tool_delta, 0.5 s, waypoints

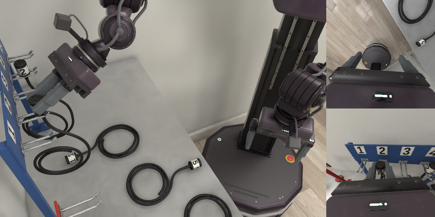R -245 399 391, -74 44 -52, -58 0 82, 24. L 275 597 418, 0 100 0, -94 0 34, 110. Camera 728, 0 73 69, 100 0 0

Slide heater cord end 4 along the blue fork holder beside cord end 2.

R413553384499513498476 L500499500500500500500
